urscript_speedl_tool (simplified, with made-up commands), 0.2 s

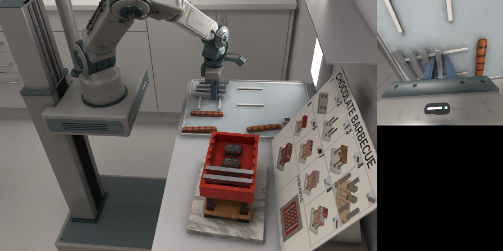R 54 732 1059, -1 100 0, -22 0 -97, 23. Base. Camera 1637, -3 63 77, 100 5 0

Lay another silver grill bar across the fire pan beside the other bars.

speedl(in_tool([0.000, -0.001, -0.003, 0.00, 0.00, 0.00]), a=5)
rq_move(255)
set_base([0.000, 0.000, 0.00])
